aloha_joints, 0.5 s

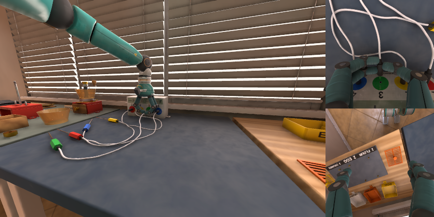R joints 140 81 -87 109 119 -97 -32, 445 -222 259, 0 0 -100, 0 100 0, 126, tips 0 -75 146, 12 74 147, -12 74 147. L joints 121 85 -113 85 -70 67 124, 538 432 32, 0 0 -100, -28 96 0, 5, tips 0 13 129, 12 -8 130, -12 -10 130. Torso joints 391. Base. Head 37 12. Camera 171 55 170, 79 58 -21, 60 -80 0
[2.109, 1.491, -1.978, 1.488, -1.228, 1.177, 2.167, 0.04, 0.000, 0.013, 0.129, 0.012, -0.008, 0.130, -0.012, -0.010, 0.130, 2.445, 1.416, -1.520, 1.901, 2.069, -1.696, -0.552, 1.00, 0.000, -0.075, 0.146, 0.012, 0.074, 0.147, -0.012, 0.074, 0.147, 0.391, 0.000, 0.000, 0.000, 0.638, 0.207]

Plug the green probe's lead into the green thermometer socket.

[2.090, 1.458, -1.965, 1.411, -1.198, 1.192, 2.105, 0.00, 0.000, -0.003, 0.118, 0.012, 0.006, 0.122, -0.012, 0.005, 0.121, 2.445, 1.416, -1.520, 1.901, 2.070, -1.696, -0.552, 1.00, 0.000, -0.075, 0.146, 0.012, 0.074, 0.147, -0.012, 0.074, 0.147, 0.391, 0.000, 0.000, 0.000, 0.637, 0.207]
